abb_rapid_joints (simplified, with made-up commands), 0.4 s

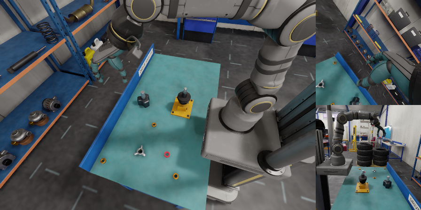R joints -20 3 4 82 -9 59 14, 488 175 469, 0 -1 -100, 98 20 0, 57, tips 13 7 106, 18 75 106, 3 78 105. Torso joints 579. Base. Camera 266 417 747, 21 -55 -81, -95 -31 -4
MoveAbsJ [-20.0,3.4,3.5,82.1,-8.8,58.6,13.8], v10, fine, tool0;
g_MoveTo 57.1;
Set_thumb [13.2,6.6,105.7];
Set_index [17.7,74.9,106.0];
Set_middle [3.5,77.7,105.3];
Set_torso [579.4];
Set_base [0.0,0.0,0.0];

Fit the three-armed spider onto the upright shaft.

MoveAbsJ [-15.4,12.4,5.6,85.3,5.3,46.0,-11.2], v200, fine, tool0;
g_MoveTo 66.2;
Set_thumb [13.2,-0.4,104.7];
Set_index [17.7,78.9,105.0];
Set_middle [3.5,78.7,105.3];
Set_base [0.0,0.1,0.0];
